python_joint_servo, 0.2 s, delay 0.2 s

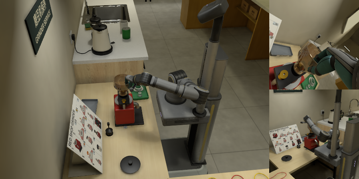R joints 69 -79 65 124 28 62 46, 384 54 316, 16 -29 -94, 48 -81 33, 0, tips 12 30 105, 21 43 106, 5 43 106. Torso joints 506. Base. Camera 433 1270 1252, -6 -78 -62, -100 8 -1
arm.servo_j([1.207, -1.387, 1.138, 2.159, 0.495, 1.082, 0.810])
arm.gripper.move(0.000)
arm.move_thumb(0.012, 0.030, 0.105)
arm.move_index(0.021, 0.043, 0.106)
arm.move_middle(0.005, 0.043, 0.106)
torso.move(0.506)
base.move(0.000, 0.000, 0.000)

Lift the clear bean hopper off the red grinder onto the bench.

arm.servo_j([1.208, -1.312, 1.084, 2.095, 0.407, 1.113, 0.814])
arm.move_thumb(0.020, 0.073, 0.074)
arm.move_index(0.013, 0.020, 0.091)
arm.move_middle(0.002, 0.022, 0.089)
